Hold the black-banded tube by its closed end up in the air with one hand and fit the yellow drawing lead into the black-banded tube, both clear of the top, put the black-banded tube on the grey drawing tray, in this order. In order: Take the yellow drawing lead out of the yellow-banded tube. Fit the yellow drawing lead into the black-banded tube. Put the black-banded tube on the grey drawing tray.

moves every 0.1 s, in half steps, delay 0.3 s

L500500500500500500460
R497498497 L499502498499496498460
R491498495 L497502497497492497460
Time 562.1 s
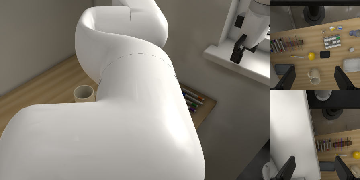C545 R591612403500600500425500434089e611566300 L499615354500600500425500434089e504556248

R474492485 L490508493492478491460
R454488474 L483514490486462482460
R431484467 L476520484481446476475
R417490464 L473520483476438471500
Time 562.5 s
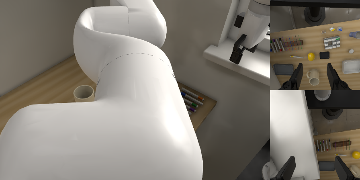C545 R590612402500600500425500434089e611566300 L499615354501600499428500431048e504556248

R407496467 L472522482476434469500
R397502469 L470522482476434469500
R395512474497494499500 L470522482476432469500
R398524481496484495460 L473522483475432467500
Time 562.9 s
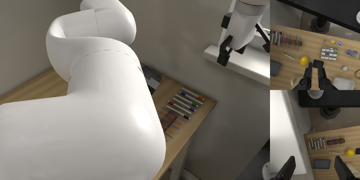C545 R576609396500600500425500434089e610567298 L495619351521597489458499409014e501558252

R408542494493468490460e487476554 L470522482475432467500
R412558504490452487460e484470579 L470522482475434467500
R416570508488442483460e485468600 L471522484476434469500
R418572512489436481460e476476609 L472522486476432469500
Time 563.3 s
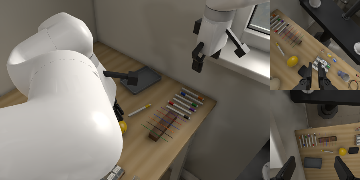C545 R555613391503600498430501429086e609565302 L489623347546588489503486401014e496559255

R417568510494434481474e446504581 L471522484473434468500
R416566513496432480500 L471522484472438466500
R417572515497432479500 L472528486467448460500
R420578517498434477500 L474530490462460453500
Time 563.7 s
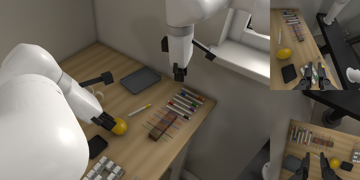C545 R538626393518598494464501407018e605559321 L483628344566575501542464416014e492559253

R421580524503436477500 L477536493457470447500
R418580518505434476500 L475536493455476443500
R422578517506436480500e435570507 L475536493455478441500
R429576518507442482500e448564505 L473538494454478439500
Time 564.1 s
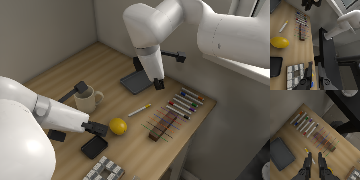C545 R520642396535593506515501401016e581573327 L478634342585552510549429450014e484564257

R448570516507456486500e461552502 L476534495457480442500
R466568508505472491500e472540497 L476532495459482446500
R487562506503488497500e484528494 L483524496469486459500
R498556505502496499500e489520494 L491514500482490473500
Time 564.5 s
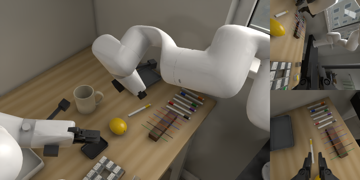C545 R506655399541588523549500413016e571584328 L473640341597522513525405479014e473573264

R502542504e494512496 L497504499492496486500
R501524502 L500504500
R500510500
R500506500
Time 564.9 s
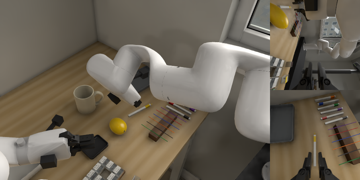C545 R504667400542587528557499418016e567590328 L470644340598501520501400499014e465582267

hold
hold
hold
R502506499
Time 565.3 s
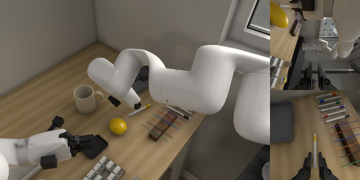C545 R503669400541587528557500418016e566591328 L470645340598500519500400500014e464583267

R502516499
R501530497
R501540497
R499538498
R500530500
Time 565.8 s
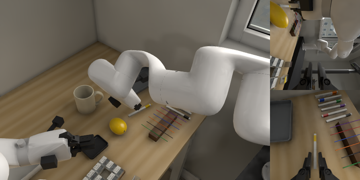C545 R504672400541587528557500418016e566592327 L470645340598500519500400500014e464583267

R500518500
R500510500
R500506500
hold
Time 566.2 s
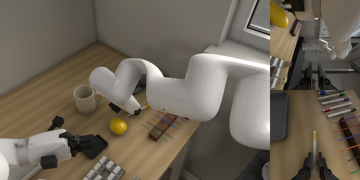C545 R504678400541587528557500418016e565595327 L470645340598500519500400500014e464583268

hold
R500500500502500499483
hold
hold
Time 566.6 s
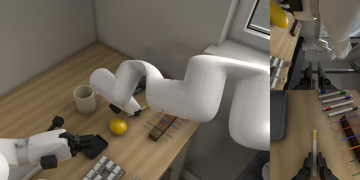C545 R504679400541587528557500418016e564595327 L470645340598500519500400500014e464583267

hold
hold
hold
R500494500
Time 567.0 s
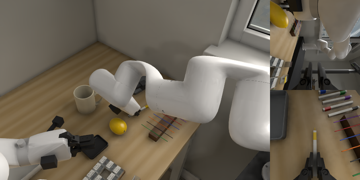C545 R504679400541586529557500418009e564595326 L470645340598500519500400500014e464583268

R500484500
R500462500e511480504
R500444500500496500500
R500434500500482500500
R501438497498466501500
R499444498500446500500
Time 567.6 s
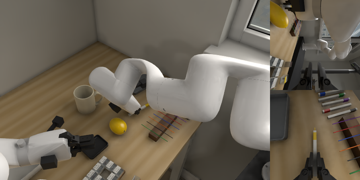C545 R504676399541586529557500418009e565594327 L470645340598500519500400500014e464583268

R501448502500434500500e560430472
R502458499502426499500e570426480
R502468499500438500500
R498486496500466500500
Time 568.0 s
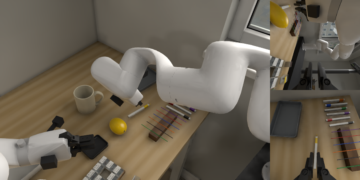C545 R504663400534587537573500432004e572585323 L470645340598500519500400500014e464583268

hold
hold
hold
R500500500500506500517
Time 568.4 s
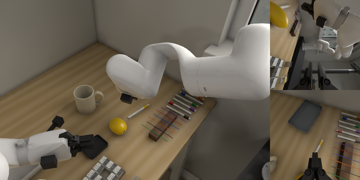C545 R504657399517587547594500466000e582573320 L470645340598500519500400500014e464583267

R499500498500514500500
R498502496500532500500
R498502495500548500500
R498506495500558500500
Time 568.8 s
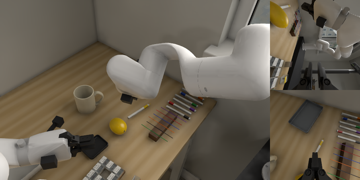C545 R504657399517587547594500465000e582573320 L470645340598500519500400500014e464583267

R498514495500556500500e454548525
R498530496499540498500e464540522
R501544497499522498500e475530513
R501550497500510500500e484524503
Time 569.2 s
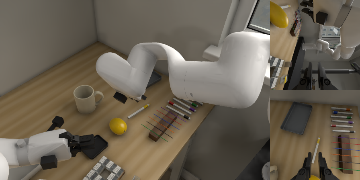C545 R503657398529587540580501440017e575580321 L470645340598500519500400500014e464583268

R500546500500504500500e489518500
R500532500
R500520500
hold
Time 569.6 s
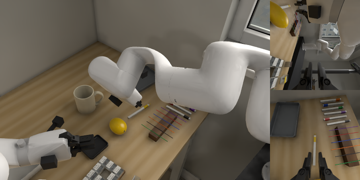C545 R503666398537587533566500425017e569588324 L470645340598500519500400500014e464583267

R500504500
hold
hold
hold
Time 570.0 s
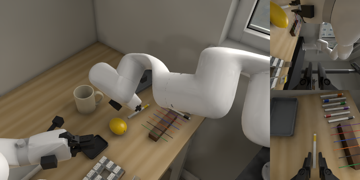C545 R503670398538587533566500425017e568589324 L470645340598500519500400500014e464583268

R500506500
R500516500500502500500
R500530500
R498538501500502500500
R498534501501502502500
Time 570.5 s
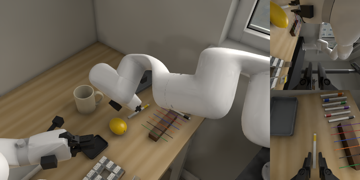C545 R503670398538587533566500425017e568589324 L470645340598500519500400500014e464583267

R500530500
R500516500
R500512500
hold
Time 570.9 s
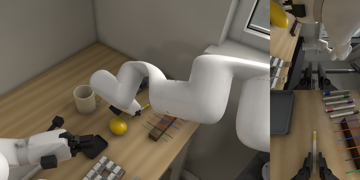C545 R503678398538587533565501424017e566593324 L470645340598500519500400500014e464583268

R500502500
hold
R500500500500500500483
hold
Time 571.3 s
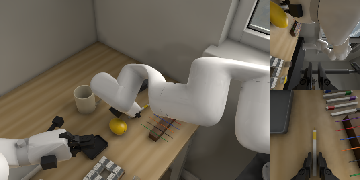C545 R503679398538587533565500424017e566593323 L470645340598500519500400500014e464583267

hold
hold
hold
hold
R500494500
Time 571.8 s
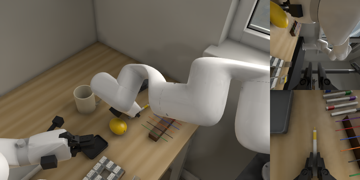C545 R503679398538587533565500424009e566593323 L470645340598500519500400500014e464583267

R500484500
R500462500500498500500e511480504
R498442501500494500500e517472504
R497432503500480500500e524460496
R496436506499462498500
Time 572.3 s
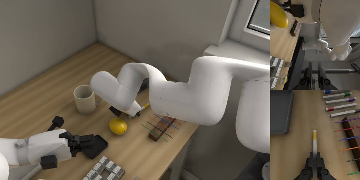C545 R503676398538587533565500424009e567592323 L470645340598500519500400500014e464583268

R493442510500442500500
R490446511500430500500
R491456510502422499500e564432492
R492464508502420499500e568432505
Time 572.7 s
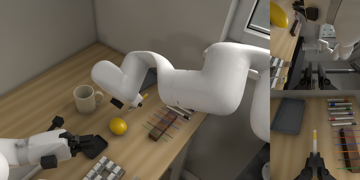C545 R502664399531587539578500437009e571585322 L470645340598500519500400500014e464583267

R495476504501420502500e570436515
R494484501501420502500e568444525
R497490499500422500500e564450537
R501492497498420501500
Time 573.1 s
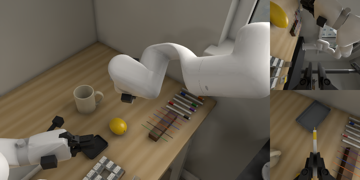C545 R500655401504587550600500493009e586569322 L470645340598500519500400500014e464583268

R506492493498420501500
R509492490499420503500
R508490483499422503500
R512490484498424501500
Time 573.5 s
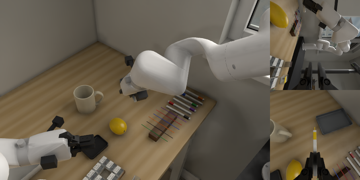C545 R500654400477587544588499547009e599560330 L470645340598500519500400500014e464583267

R514490483498428501500 L504502505
R516490482499434503500 L508504508
R519492479500436500500 L521508517
R522492475502434499500 L539512533
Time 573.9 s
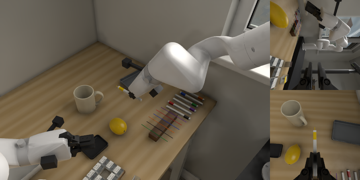C545 R503652397458587526553500585009e610556339 L470645340598500520500400500014e464583268

R503500503500500500500 L498496495
hold
R500500500
hold
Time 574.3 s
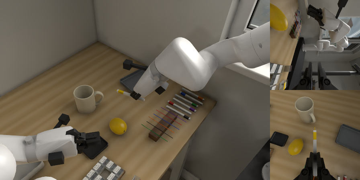C545 R503651395454587520542501591009e612556340 L475646343598499517499400500014e465583269

R501502502
R501500502 L490500498
hold
R503498501500498500500
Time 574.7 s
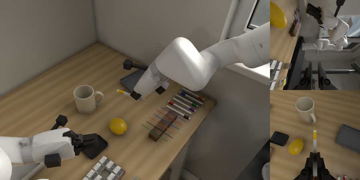C545 R504651395454587520542501591009e612556340 L471645341598500519500400500014e464583268

R503496503500496500500
R506496504500494500500
R506494504500492500500e504498494
R511492504500490500500e505498491
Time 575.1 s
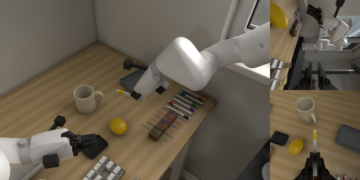C545 R504651395454587520541501591009e612555340 L471645341598500519500400500014e464583268

R507490501500486500500e508498492
R507490497500484500500e509498496
R510488502500484500500e511498500
R508488499500482500500e513498501
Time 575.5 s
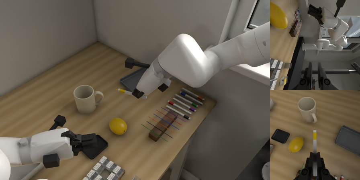C545 R505650395453586517535501594009e613555340 L471645341598500519500400500014e464583268

R509488496500480500500e514498503
R509490496499480498500e517498508
R509492496499484498500e518498516
R505494498500488500500e524498529
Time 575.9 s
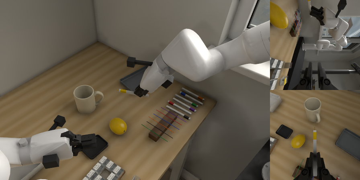C545 R507647395451586511523501597009e616555339 L471645341598500519500400500014e464583268

R507502495499490498500e508500509
R505502498499494498500e487500475
R502494495500492500500e488500468
R504488494501482502500e498500477
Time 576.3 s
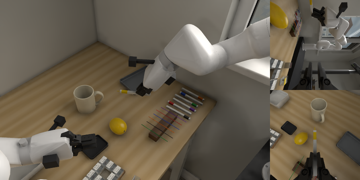C545 R508646395450587506513501599009e620554342 L471645341598500519500400500014e464583268

R513490490500470500500e507498490
R512492484500464500500e511498500
R512496482500466500500e511498506
R512502484500468500500e509498511
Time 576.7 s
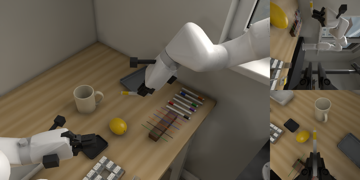C545 R510645394450587501503501600009e618554338 L471645341598500519500400500014e464583268

R512504482500470500500e508500514
R509506481500470500500
R509508481499470498500
R510506483499472498500
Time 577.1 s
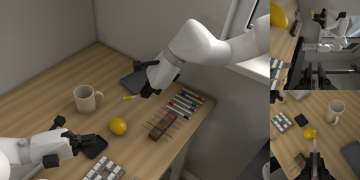C545 R512644390451587490479500598009e620554339 L471645341598500519500400500014e464583268

R509504481500474500500
R508504483500474500500
R506506484500476500500
R504506485500478500500
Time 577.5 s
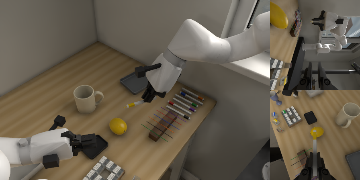C545 R514646386455587480460500592009e621554341 L471645341598500519500400500014e464583268

R506506484498480501500
R505504487498482501500
R504502489500484500500
R502500490500486500500
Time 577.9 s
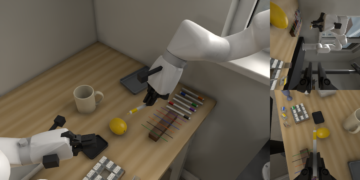C545 R515647382458587473446500584009e620554342 L471645341598500519500400500014e464583268

R502500490500488500500
R502500495500490500500
R501500497
R501500497500496500500
